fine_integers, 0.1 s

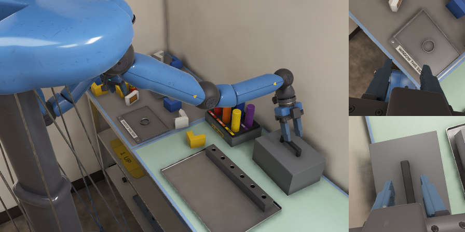R 433 -729 188, -31 -35 -88, -74 67 0, 45. L 457 26 213, 34 0 -94, 0 -100 0, 50. Base. Camera -679 -702 1104, 73 30 -62, 36 -93 -3
43280,-72926,18756,10897,-24543,2735,4548,45708,2640,21264,-30916,7,-5449,4956,0,0,0

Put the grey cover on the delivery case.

43372,-72856,16467,10896,-24549,2720,848,45699,2603,21272,-30913,8,-5450,4957,-5,-24,-3
